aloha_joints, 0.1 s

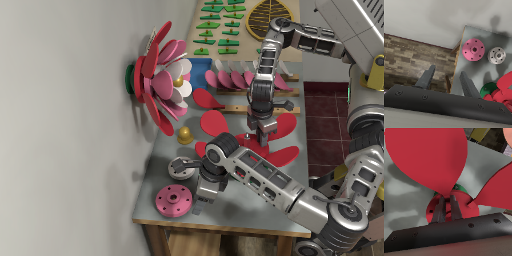R joints 100 3 -94 96 100 -86 -126, 352 68 104, -1 0 -100, -61 79 1, 12. L joints 138 74 -123 101 -86 84 31, 459 412 213, 34 4 -94, 13 -99 0, 60. Torso joints 307. Base. Camera 209 1012 1086, 27 -67 -69, -95 -28 -10
[2.412, 1.284, -2.147, 1.755, -1.495, 1.469, 0.549, 0.55, 1.746, 0.058, -1.642, 1.674, 1.750, -1.494, -2.193, 0.11, 0.307, 0.000, 0.000, 0.000]

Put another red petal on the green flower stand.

[2.412, 1.284, -2.147, 1.755, -1.495, 1.469, 0.549, 0.55, 1.746, 0.058, -1.642, 1.674, 1.750, -1.494, -2.193, 0.25, 0.307, 0.000, 0.000, 0.000]
